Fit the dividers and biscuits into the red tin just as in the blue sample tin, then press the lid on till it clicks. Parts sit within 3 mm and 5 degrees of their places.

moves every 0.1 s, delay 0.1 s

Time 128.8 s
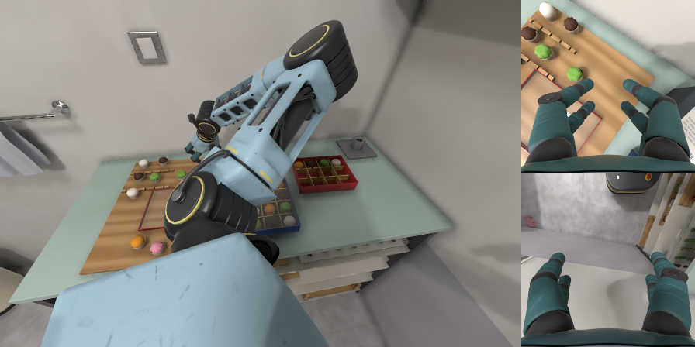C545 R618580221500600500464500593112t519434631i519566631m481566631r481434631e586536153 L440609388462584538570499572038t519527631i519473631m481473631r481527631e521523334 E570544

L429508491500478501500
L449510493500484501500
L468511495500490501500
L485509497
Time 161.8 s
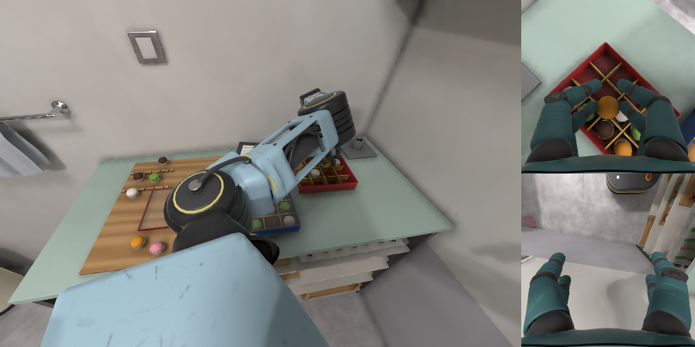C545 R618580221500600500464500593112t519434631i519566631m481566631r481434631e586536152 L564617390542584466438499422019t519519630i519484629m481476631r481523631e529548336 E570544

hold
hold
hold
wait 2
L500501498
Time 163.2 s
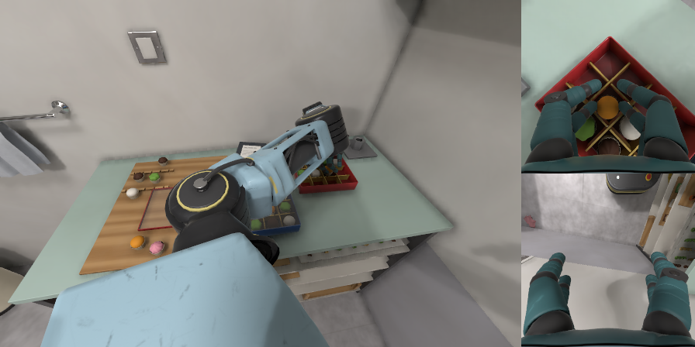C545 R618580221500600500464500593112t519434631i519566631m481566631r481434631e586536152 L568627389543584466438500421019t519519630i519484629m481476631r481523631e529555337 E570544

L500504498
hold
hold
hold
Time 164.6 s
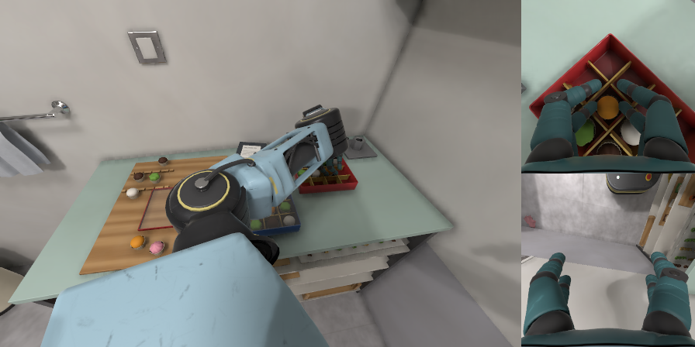C545 R618580221500600500464500593112t519434631i519566631m481566631r481434631e586536153 L568629389543584467438500421019t519519630i519484629m481477631r481524631e529556337 E570544

L500499497t500506501i500492502m500499500r500501500
Lt500507501i500490502m500497500r500503500
Lt500506501m500496500r500504500
hold
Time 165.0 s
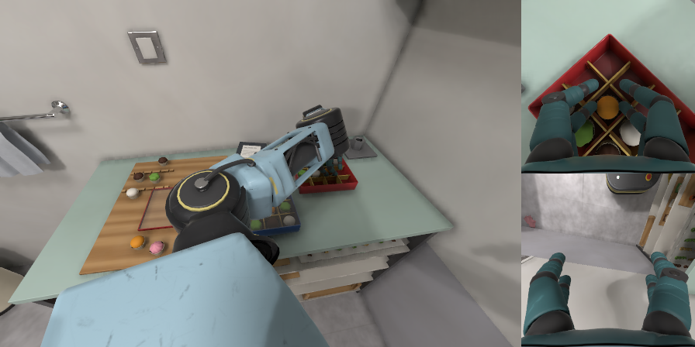C545 R618580221500600500464500593112t519434631i519566631m481566631r481434631e586536153 L568629388543584467438500421030t519524631i519478630m481476631r481524631e529556336 E570544

L499498498m500496500r500504500
L498494499r500505500
L495485501i500499500m500495501
L492476503
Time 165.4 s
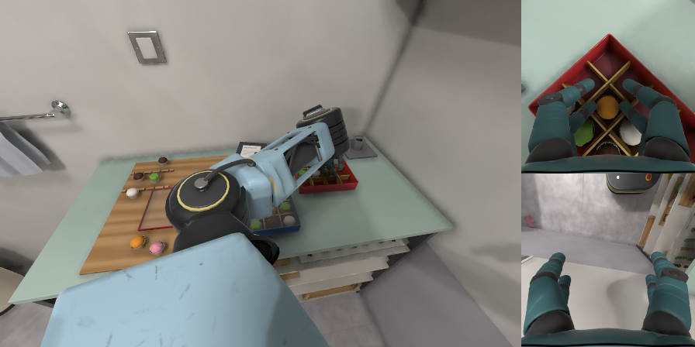C545 R618580221500600500464500593112t519434631i519566631m481566631r481434631e586536152 L568629388543584467438500421037t519527631i519474631m481474631r481525631e529556336 E570544

L485466504500498501500m500499500r500501500
L475462503500496501500m500502500r500499500
L457467501500490501500r500498500
L439475499500485500500e505471488
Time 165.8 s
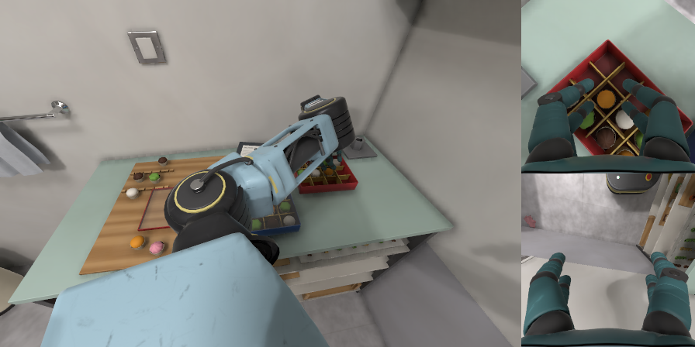C545 R618580221500600500464500593112t519434631i519566631m481566631r481434631e586536152 L564620390543584467440500420038t519527631i519473631m481471631r481529631e530549335 E570544

L424482497500481500500
L416487497500479500500
L413490496499478501500
L413491496499477501500
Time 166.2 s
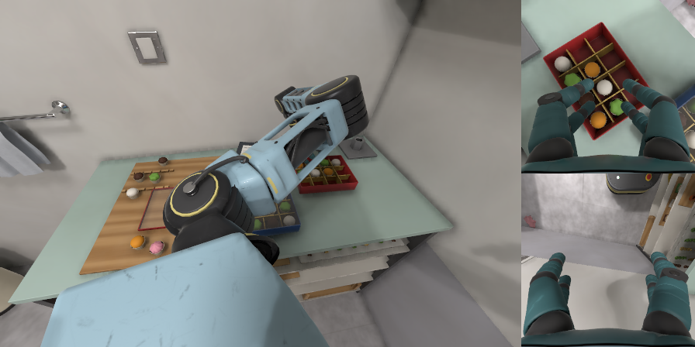C545 R618580221500600500464500593112t519434631i519566631m481566631r481434631e586536153 L542612390549584477456501410038t519527631i519473631m481473631r481527631e531539333 E570544

L412492496499477501500
L411493496500477501500
L410494495500477501500
L410494495499477501500
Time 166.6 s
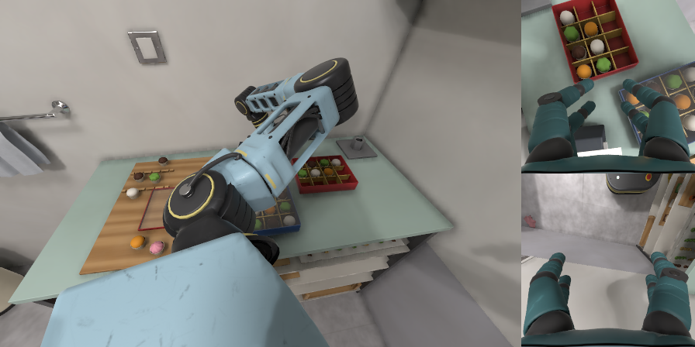C545 R618580221500600500464500593112t519434631i519566631m481566631r481434631e586536153 L514610389554584491482501402038t519527631i519473631m481473631r481527631e525535336 E570544

L410495495499477500500
L411496496499477501500
L412498496500477501500
L413498496500477501500
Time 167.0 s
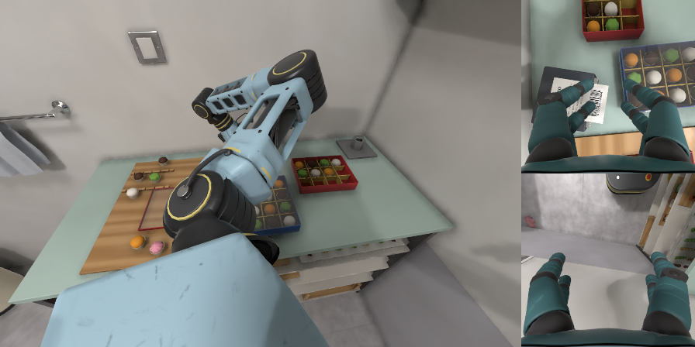C545 R618580221500600500464500593112t519434631i519566631m481566631r481434631e586536153 L485608388555584505508500400038t519527631i519473631m481473631r481527631e513534345 E570544

L413499496500477501500
L412500495500477501500e445516519
L411501495500476501500e443518515
L410502495500476501500e440521511
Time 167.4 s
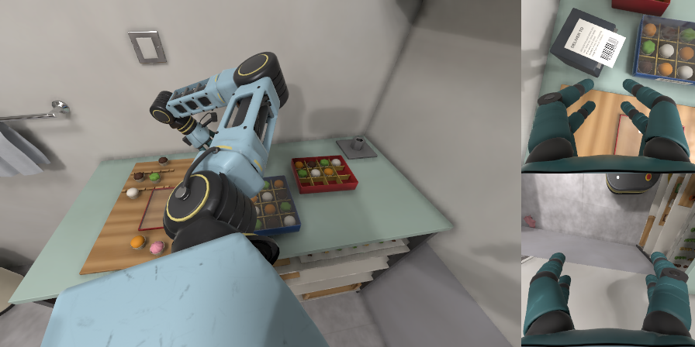C545 R618580221500600500464500593112t519434631i519566631m481566631r481434631e586536153 L456607387552584518533500406038t519527631i519473631m481473631r481527631e495537352 E570544

L410503496501476501500
L410504496501476501500
L412504495501476501500
L414505495501476501500
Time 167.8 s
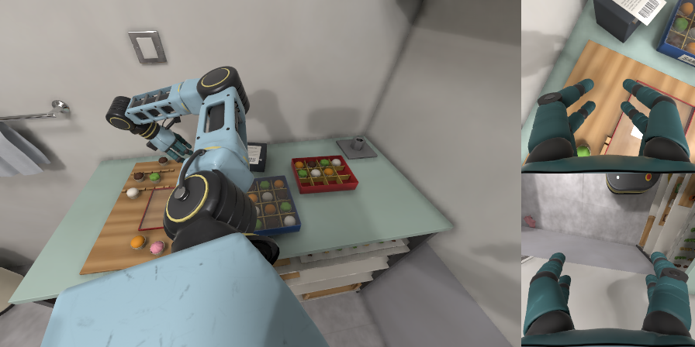C545 R618580221500600500464500593112t519434631i519566631m481566631r481434631e586536153 L427608386545584531557500418038t519527631i519473631m481473631r481527631e475544354 E570544

L414505495501476501500
L414506496501477501500
L420508496501478501500
L431510496501481501500
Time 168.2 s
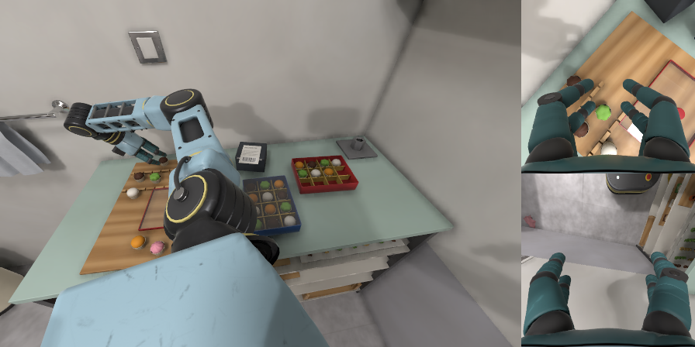C545 R618580222500600500464500593112t519434631i519566631m481566631r481434631e586537153 L399610385535584541576499435038t519527631i519473631m481473631r481527631e454554349 E570544

L451512496502486501500
L470512497502491501500
L486509499
L494506500
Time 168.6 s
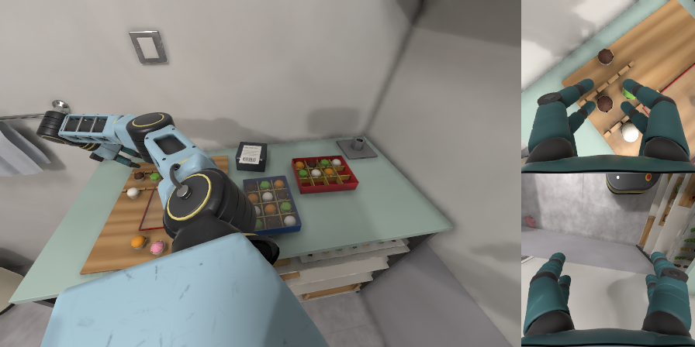C545 R618580222500600500464500593112t519434631i519566631m481566631r481434631e587537153 L381614384528584546586499449038t519527631i519473631m481473631r481527631e439561340 E570544

hold
hold
hold
hold
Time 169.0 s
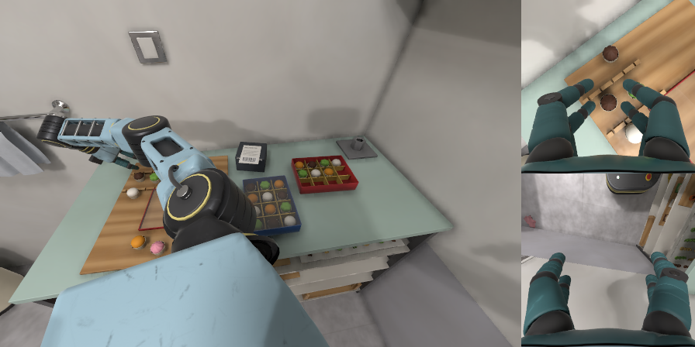C545 R618580222500600500464500593112t519434631i519566631m481566631r481434631e587536153 L379616385526584547587501451038t519527631i519473631m481473631r481527631e438562339 E570544

hold
L500503499t500503500i500496500m500496500r500503500
L500509499
L500520499500499499500t500503500i500497500r500503500
L500529499
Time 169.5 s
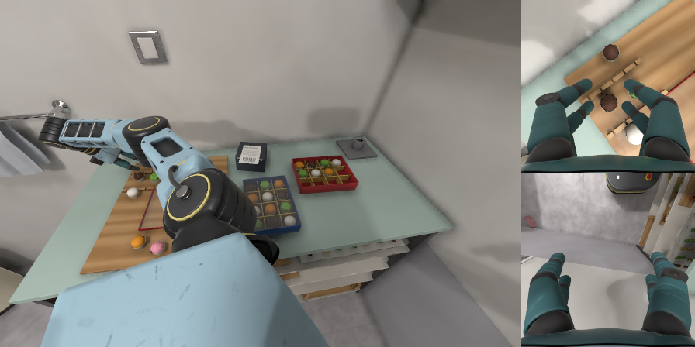C545 R618580222500600500464500593112t519434631i519566631m481566631r481434631e587536153 L379617385526584548587501451043t519530631i519470631m481470631r481529631e438562339 E570544

L500532498
L500530498
L500521499
L500512499
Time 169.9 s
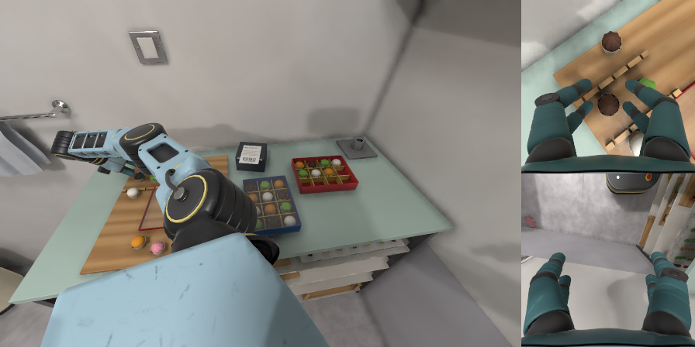C545 R618580222500600500464500593112t519434631i519566631m481566631r481434631e587536153 L379628385527584548588500452044t519530631i519470631m481470631r481530631e436566337 E570544

hold
hold
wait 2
L500501499t500488500i500512500m500512500r500488500
L500502498
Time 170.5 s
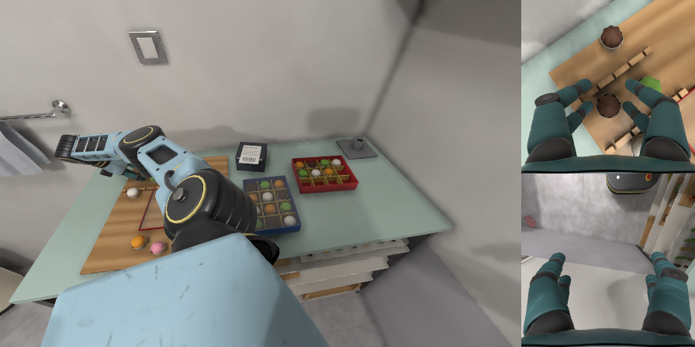C545 R618580222500600500464500593112t519434631i519566631m481566631r481434631e587536153 L379630385526584548588500452044t519530631i519470631m481470631r481530631e436567336 E570544

Lt500487500i500512500m500512500r500488500
Lt500500499i500500499m500504498r500497499
Lt500500498i500502498m500509496r500493497
L500500499r500492497
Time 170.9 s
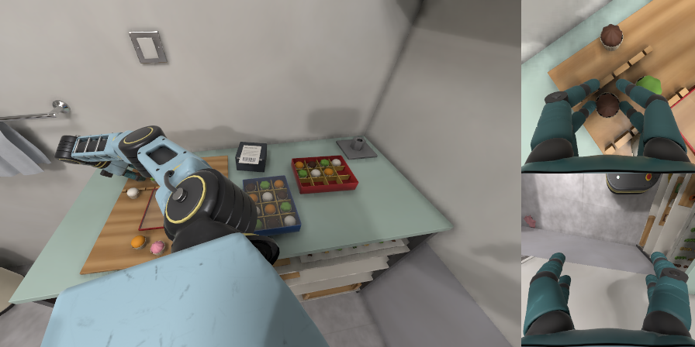C545 R618580222500600500464500593112t519434631i519566631m481566631r481434631e587536153 L379630385526584548588500452020t519518631i519481631m481474632r481525632e435567336 E570544

L500496499m500509497
L500491499r500492498
L500478499
L503465499500501500500
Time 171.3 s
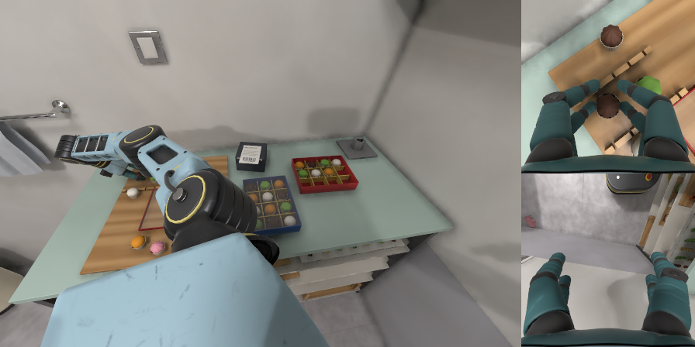C545 R618580222500600500464500593112t519434631i519566631m481566631r481434631e587536153 L379629384526584548588500452021t519519629i519482629m481475631r481525631e436567336 E570544

L513459499500503500500
L527462500500506500500
L549471501500511500500
L567480502500516499500
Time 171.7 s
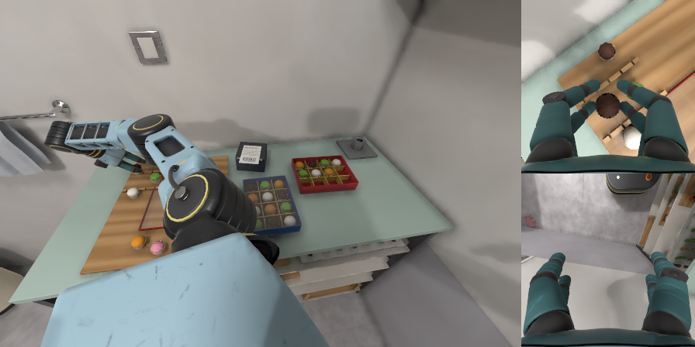C545 R618580222500600500464500593112t519434631i519566631m481566631r481434631e587537153 L383618384527584547586501450021t519519629i519482629m481475631r481525631e442562342 E570544

L582487502500519499500
L589490502499521499500
L592491501499522499500
L591492501499522499500
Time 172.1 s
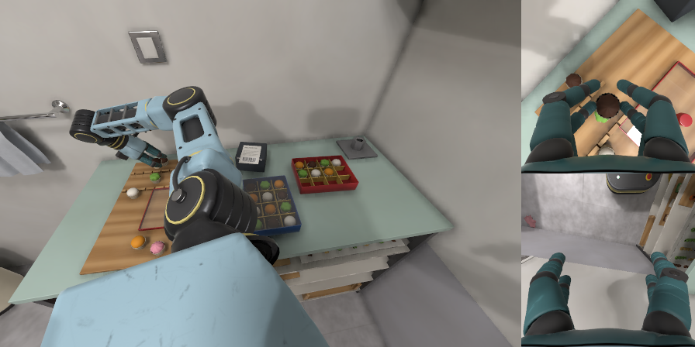C545 R618580222500600500464500593112t519434631i519566631m481566631r481434631e587536153 L406613386534584542576502435021t519519629i519482629m481475631r481525631e461550352 E570544

L590493501499522499500
L589495501498522499500e563475496
L591495501498522499500
L592496501498522499500
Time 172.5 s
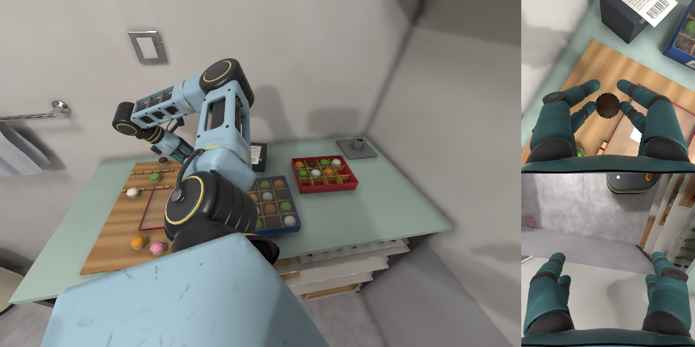C545 R618580222500600500464500593112t519434631i519566631m481566631r481434631e586536153 L436610387543584533558502419021t519519629i519482629m481475631r481525631e483539354 E570544

L592497501499522499500
L590498501499522499500
L589498501499521499500
L588499501499521499500
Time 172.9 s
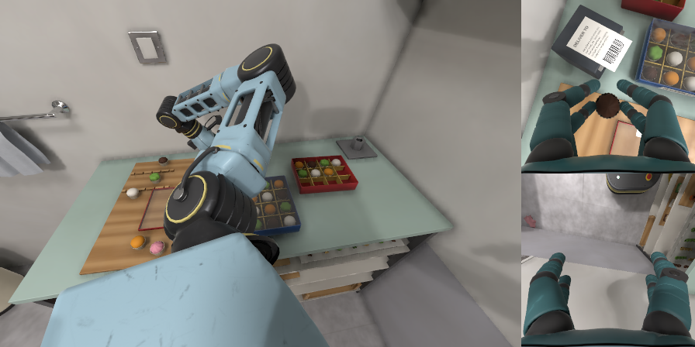C545 R618580221500600500464500593112t519434631i519566631m481566631r481434631e586536153 L467610388550584521537501407021t519519629i519482629m481475631r481525631e503532348 E570544

L589499501499521499500e546495472
L589500501500521499500
L591502501500521499500
L592503501500521499500
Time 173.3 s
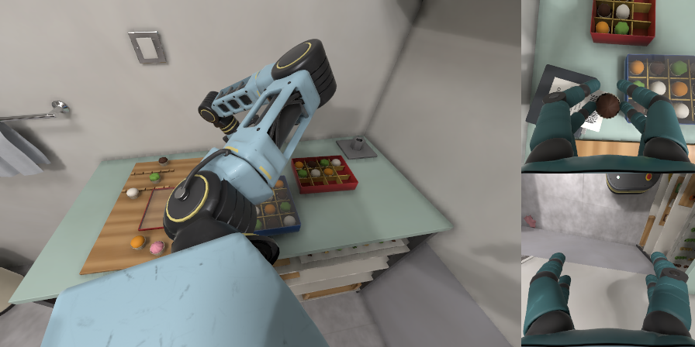C545 R618580222500600500464500593112t519434631i519566631m481566631r481434631e586536153 L496610389553584508514500401021t519519629i519482629m481475631r481525631e518530340 E570544

L592505501500521500500
L591505502500521500500
L590506502500521499500
L590506502500521499500
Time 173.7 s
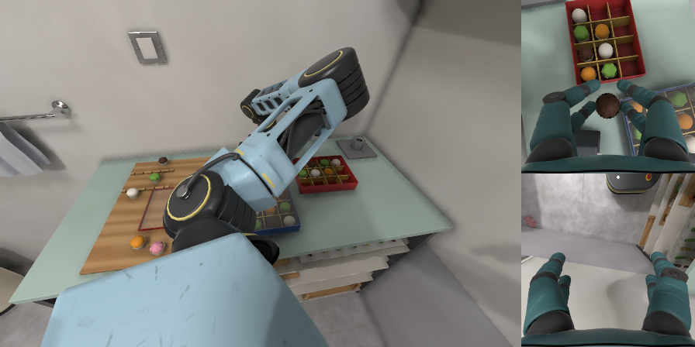C545 R618580221500600500464500593112t519434631i519566631m481566631r481434631e586536153 L526612390553584495490500400021t519519629i519482629m481475631r481525631e528531332 E570544

L591506502501521499500
L592507501501520499500
L587508501501519499500
L578510501501517498500
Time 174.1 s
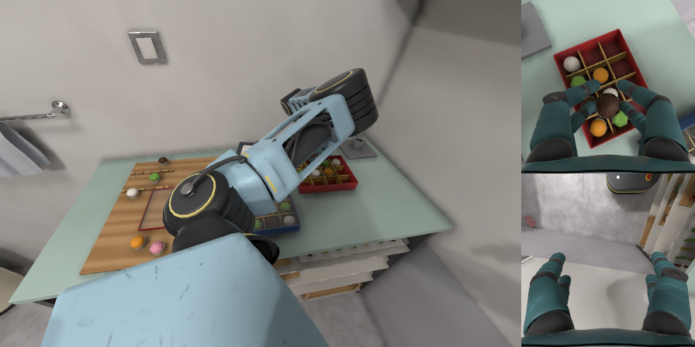C545 R618580221500600500464500593112t519434631i519566631m481566631r481434631e586536153 L556614391550584481467499406021t519519629i519482629m481475631r481525631e532539330 E570544

L558511500501513498500
L537512499501508498500
L519510499
L508506499
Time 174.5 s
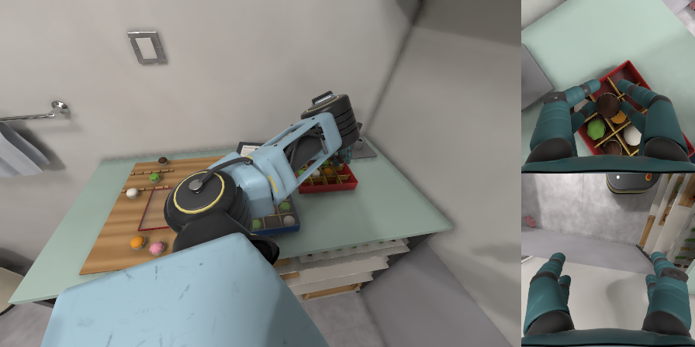C545 R618580221500600500464500593112t519434631i519566631m481566631r481434631e585536152 L577618391546584473451499413021t519519629i519482629m481475631r481525631e530550335 E570544

L502503500
hold
hold
hold
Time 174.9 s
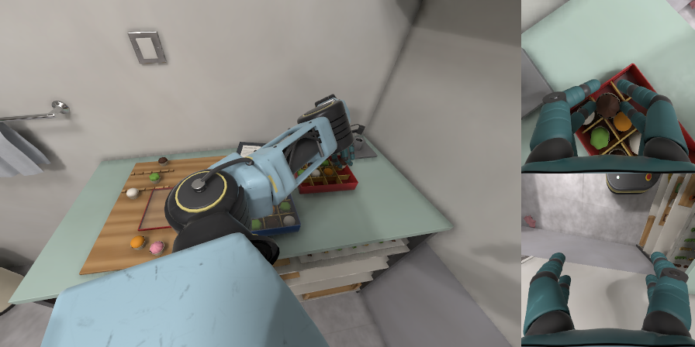C545 R618580221500600500464500593112t519434631i519566631m481566631r481434631e586536153 L579620392547584473451500413021t519519629i519482629m481475631r481525631e530553336 E570544

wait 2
L500501499
L500505499
L502512498
L504517497
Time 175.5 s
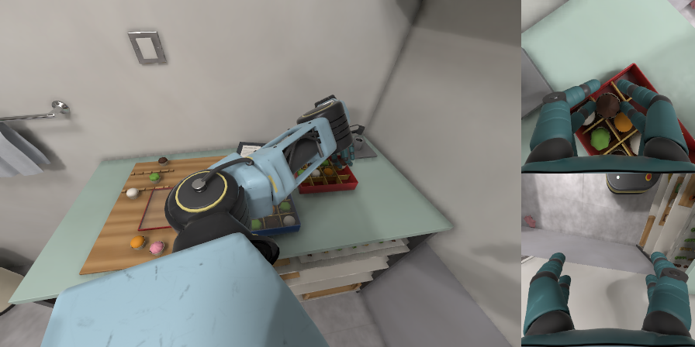C545 R618580221500600500464500593112t519434631i519566631m481566631r481434631e586536153 L579621392547584473451500413021t519519629i519482629m481475631r481525631e529553336 E570544

L505518497
L504515497
L502509497
L500504498
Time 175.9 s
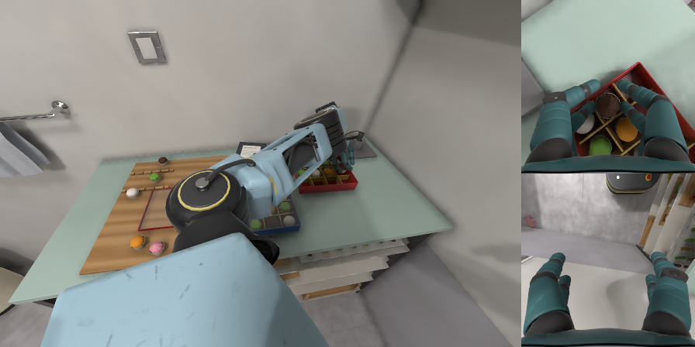C545 R618580221500600500464500593112t519434631i519566631m481566631r481434631e586536152 L581627391547584473450500413021t519519629i519482629m481475631r481525631e528558337 E570544

hold
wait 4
L499499498
hold
L499498498
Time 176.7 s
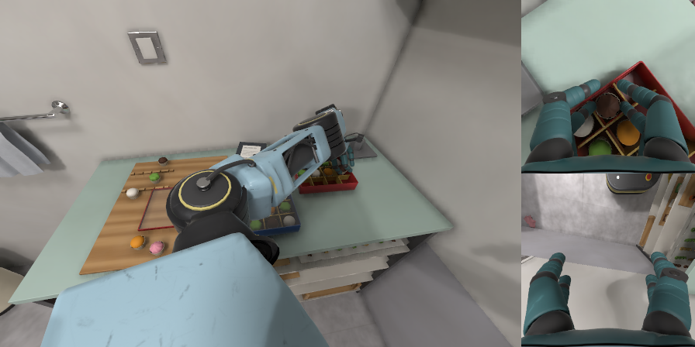C545 R618580221500600500464500593112t519434631i519566631m481566631r481434631e586536152 L581628391547584473451500413021t519519629i519482629m481475631r481525631e528559337 E570544

hold
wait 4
L498500498t500501500i500499500m500507498r500493498
Lt500505501i500495501m500503499r500498499
Lt500509502i500491502m500498500r500502500
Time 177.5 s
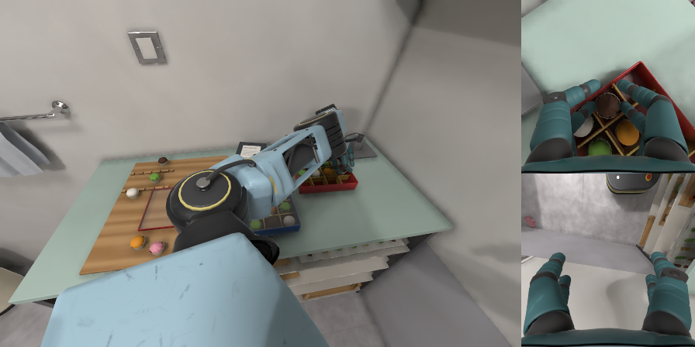C545 R618580221500600500464500593112t519434631i519566631m481566631r481434631e586536152 L581628391547584473451500413022t519520629i519482629m481475631r481525631e528558337 E570544

L499499498t500509502i500490502m500496501r500504500
Lt500506501
Lm500496500r500503500
Lr500501500
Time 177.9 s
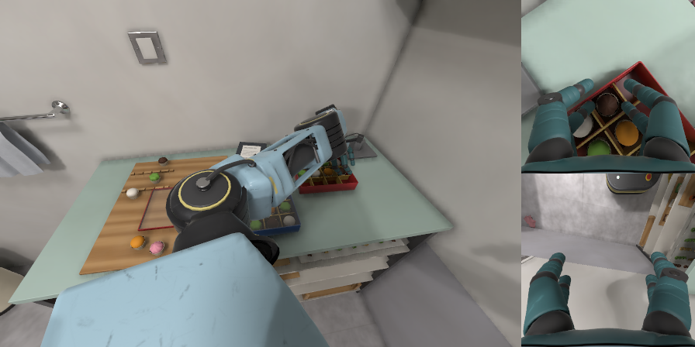C545 R618580221500600500464500593112t519434631i519566631m481566631r481434631e586536153 L581628391547584473451500413040t519529631i519472631m481472631r481528631e529558337 E570544

Lr500501500
Lm500497500
Lm500497501
L498499499
L498497499m500496501r500502501
L496493500r500501500
L493483502
L489472504499501500500m500499500
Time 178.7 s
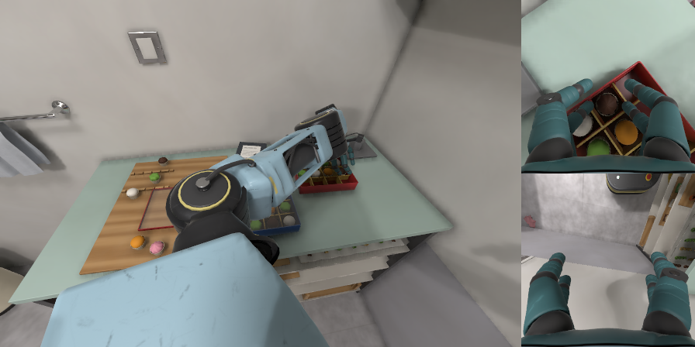C545 R618580221500600500464500593112t519434631i519566631m481566631r481434631e586536153 L581627391547584473451500413042t519529631i519471631m481470631r481529631e529558337 E570544

L480464503499504500500m500502500
L469462503500509500500
L452470502500517500500
L437479503500525500500
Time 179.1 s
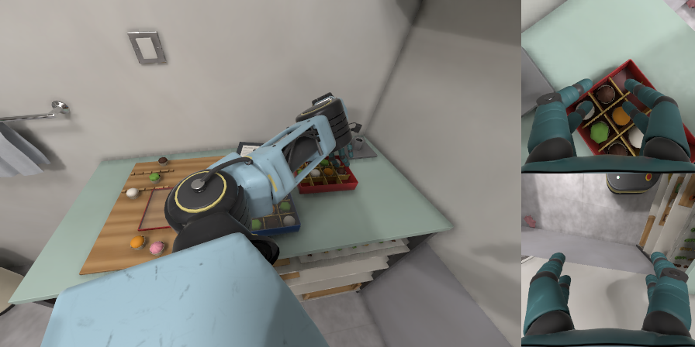C545 R618580221500600500464500593112t519434631i519566631m481566631r481434631e586536152 L575618392546584471447500415042t519529631i519471631m481469632r481529631e529551337 E570544

L424486502499530500500
L416490501499533500500
L413492500499534500500
L412492499500535500500
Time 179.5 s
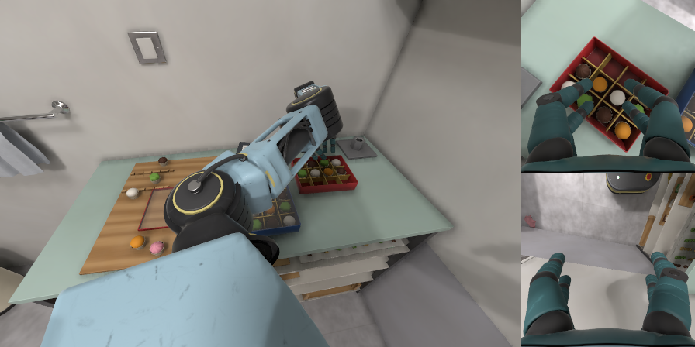C545 R618580221500600500464500593112t519434631i519566631m481566631r481434631e586536152 L553612393536584459424501434042t519529631i519471631m481470632r481529631e523548341 E570544

L412493499500536501500e477500515
L412493499499536501500e475498515
L412494499499536501500e475495514
L411495500499537501500e478497511
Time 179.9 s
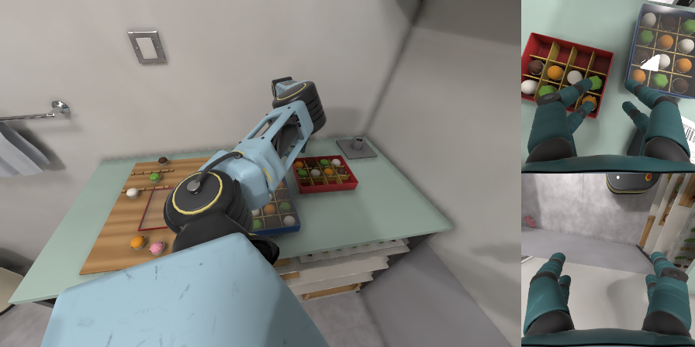C545 R618580221500600500464500593112t519434631i519566631m481566631r481434631e586536152 L523609393518584449405501469042t519529631i519471631m481470632r481529631e516547346 E570544

L412496500500537501500e484498508
L412496500500537501500
L413497501500537501500
L414498502500537502500
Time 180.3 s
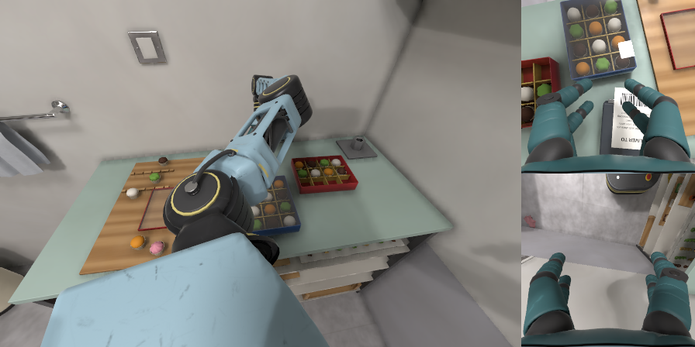C545 R618580221500600500464500593112t519434631i519566631m481566631r481434631e586536152 L494608393497584446400502509042t519529631i519471631m481470632r481529631e510546349 E570544

L413500503500537502500
L413500505500537502500
L411501508500537502500
L411502510500537501500
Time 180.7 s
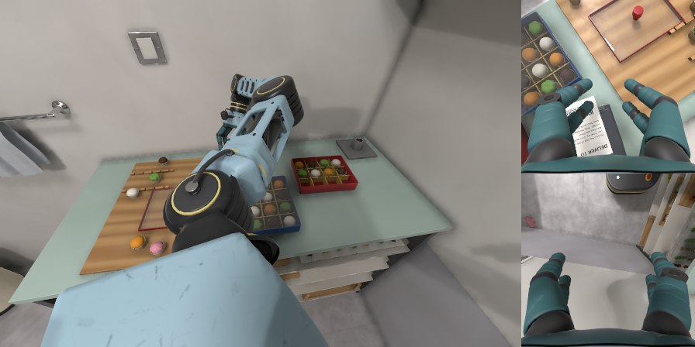C545 R618580221500600500464500593112t519434631i519566631m481566631r481434631e586536152 L465609394475584452412502548042t519529631i519471631m481470632r481529631e506546351 E570544

L411503512500536501500e475500507
L412504514501536501500
L412504515501535502500
L413505515502535502500
